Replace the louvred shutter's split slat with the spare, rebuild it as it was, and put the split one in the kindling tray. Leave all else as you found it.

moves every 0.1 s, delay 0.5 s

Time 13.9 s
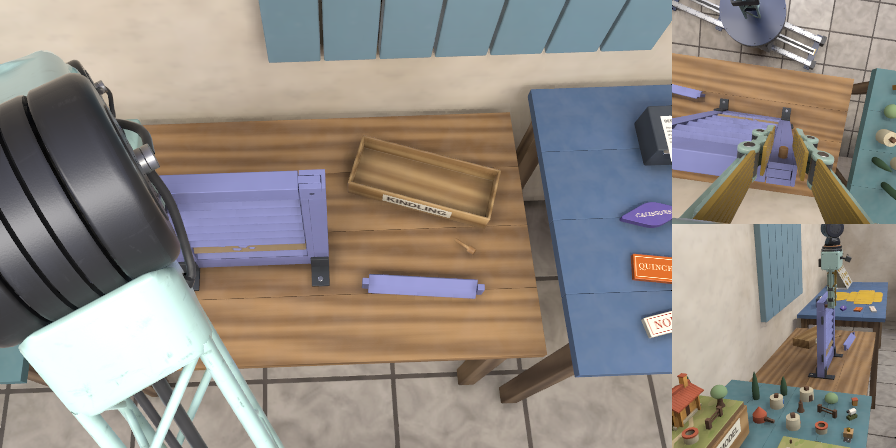C569 R420758352501600499400501495033e461589283

hold
hold
hold
hold
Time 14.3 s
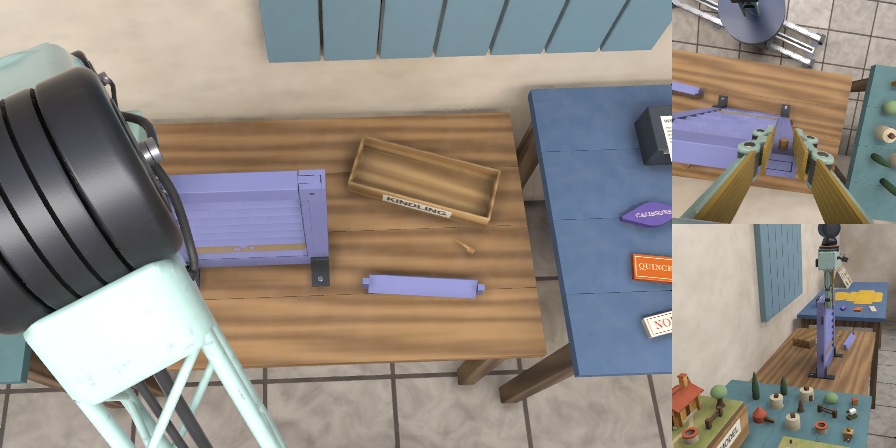C569 R420758354500600500400500495021e461589283

R501500491
R501500481
R501500472500500500500
R501501469
R499504471499499500500
R495507475498497500500
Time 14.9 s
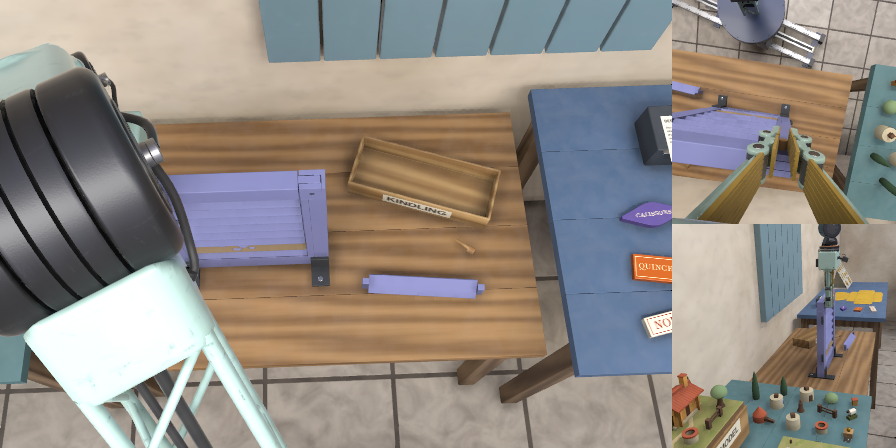C569 R420758352500600500400500495014e461589282

R486518486497493499500
R477529496496489499500
R468540506495485499500
R463548511495481500500
